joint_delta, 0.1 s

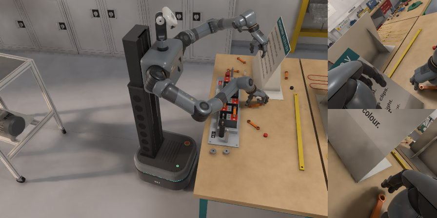R joints 66 25 -72 88 42 -60 49, 607 115 31, 0 0 -100, 84 55 0, 96, tips 17 -13 122, 29 106 123, 6 107 125, -13 41 66. L joints 47 77 -17 119 82 -84 29, 559 251 302, 0 0 -100, -94 34 0, 37, tips 17 -9 124, 27 -83 125, 6 -44 75, -13 -40 66. Torso joints 579. Base. Camera 624 -1269 1229, -31 66 -68, 93 37 -7

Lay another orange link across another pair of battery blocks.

R493496495492491509501500t500500500i500500500m500501500r500500500 L500500500500500500500499t500500500i500500500m500500500r500500500 B500500500
